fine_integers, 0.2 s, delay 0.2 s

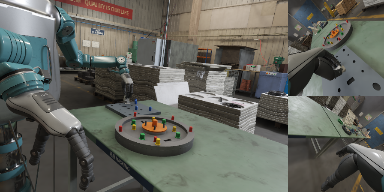R 473 -206 137, 0 0 -100, 100 0 0, 96, tips 15 -12 123, 21 106 124, 4 106 125. L 242 572 94, 0 0 -100, -85 52 0, 7, tips 15 -37 124, 23 -59 125, 6 -58 125. Base. Camera 694 -434 342, -31 93 -21, 94 34 9
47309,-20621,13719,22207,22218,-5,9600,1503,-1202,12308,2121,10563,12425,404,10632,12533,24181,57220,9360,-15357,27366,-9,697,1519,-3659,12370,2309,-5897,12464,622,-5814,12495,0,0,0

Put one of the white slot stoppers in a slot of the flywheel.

47355,-20626,13718,22209,22221,-4,9600,1500,-1198,12309,2123,10560,12426,403,10630,12534,30825,50446,11842,-14842,27662,45,0,1638,-5171,11850,2198,-5163,12194,571,-5025,12143,-12,1,2
